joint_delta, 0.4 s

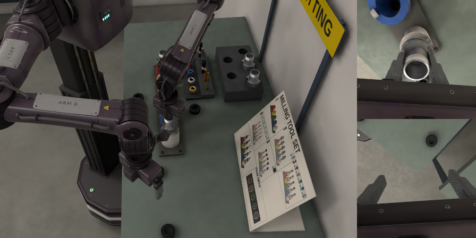R joints 97 67 -107 101 -79 1 45, 454 -360 310, -1 0 -100, 98 -20 -1, 110. L joints 74 7 -116 94 -64 -18 85, 336 -15 143, 0 1 -100, 100 -3 0, 39. Torso joints 922. Base. Camera 778 -721 1174, -31 55 -78, 87 49 -1

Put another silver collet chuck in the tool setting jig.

R500501500501501499500500 L485493490479516494486489 B500500500
